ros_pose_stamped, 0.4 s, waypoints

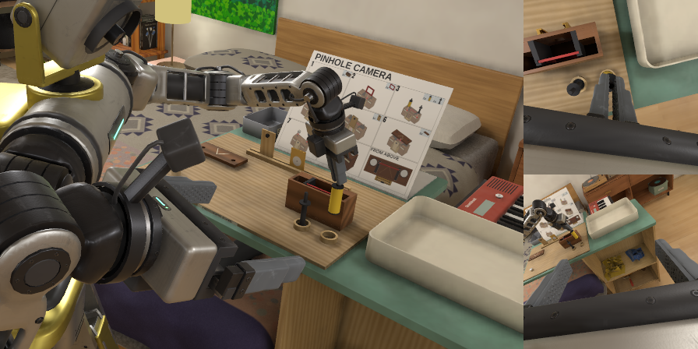R 291 -366 410, 68 66 -33, 65 -74 -15, 110. L 507 267 159, 32 15 -94, 42 -91 0, 7. Base. Camera 271 -811 684, 6 89 -44, 100 -3 9
right_pose: {position: {x: 0.2909, y: -0.3660, z: 0.4103}, orientation: {x: -0.779, y: -0.247, z: -0.516, w: 0.259}}
right_gripper: {position: 0.1100}
left_pose: {position: {x: 0.5067, y: 0.2670, z: 0.1585}, orientation: {x: -0.960, y: -0.212, z: -0.176, w: 0.038}}
left_gripper: {position: 0.0069}
base: {forward: 0.0000, left: 0.0000, turn_left: 0.000}

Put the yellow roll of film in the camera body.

right_pose: {position: {x: 0.2899, y: -0.3669, z: 0.4105}, orientation: {x: -0.779, y: -0.247, z: -0.516, w: 0.258}}
left_pose: {position: {x: 0.5272, y: 0.3176, z: 0.1942}, orientation: {x: -0.976, y: -0.118, z: -0.183, w: 0.021}}
left_gripper: {position: 0.0000}
